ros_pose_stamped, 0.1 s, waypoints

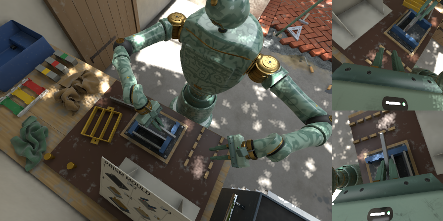R 568 0 151, 1 61 -80, 100 0 1, 10. L 543 250 193, 42 -60 -68, -82 -57 -1, 24. Base. Camera 745 138 815, -36 -22 -91, -58 81 3
right_pose: {position: {x: 0.5680, y: 0.0001, z: 0.1511}, orientation: {x: -0.670, y: -0.670, z: -0.229, w: 0.223}}
right_gripper: {position: 0.0098}
left_pose: {position: {x: 0.5433, y: 0.2497, z: 0.1929}, orientation: {x: 0.812, y: -0.427, z: 0.353, w: 0.181}}
left_gripper: {position: 0.0238}
base: {forward: 0.0000, left: 0.0000, turn_left: 0.000}

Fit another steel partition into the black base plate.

right_pose: {position: {x: 0.5677, y: 0.0006, z: 0.1527}, orientation: {x: -0.672, y: -0.667, z: -0.231, w: 0.224}}
right_gripper: {position: 0.0000}
left_pose: {position: {x: 0.5430, y: 0.2499, z: 0.1931}, orientation: {x: 0.812, y: -0.427, z: 0.353, w: 0.181}}
base: {forward: -0.0065, left: -0.0225, turn_left: 0.022}
